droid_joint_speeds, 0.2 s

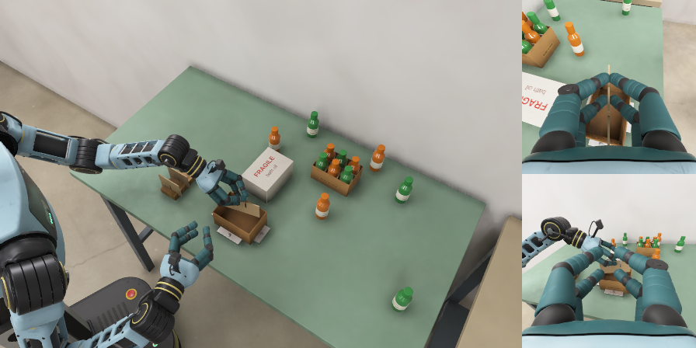R joints -24 8 39 144 -89 66 -133, 400 -255 260, 79 60 -7, 60 -80 -8, 14, tips 19 -15 131, 19 15 131, -19 15 131, -19 -15 131. L joints 38 -4 -43 85 -150 60 -96, 561 -156 148, 48 -66 -58, -81 -59 0, 0, tips 19 7 130, 19 -6 131, -19 -8 131, -19 8 131. Torso joints 743. Base. Camera 283 -731 1141, 30 50 -81, 84 -54 -2

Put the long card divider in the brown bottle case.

[0.00, 0.00, 0.00, 0.00, 0.00, 0.00, 0.00, 0.88, 0.000, 0.000, 0.000, 0.000, 0.000, 0.000, 0.000, 0.000, 0.000, 0.000, 0.000, 0.000, -0.06, 0.03, -0.01, -0.01, 0.01, -0.10, -0.03, 1.00, 0.000, 0.000, 0.000, 0.000, 0.000, 0.000, 0.000, 0.000, 0.000, 0.000, 0.000, 0.000, 0.000, 0.000, 0.000, 0.00]
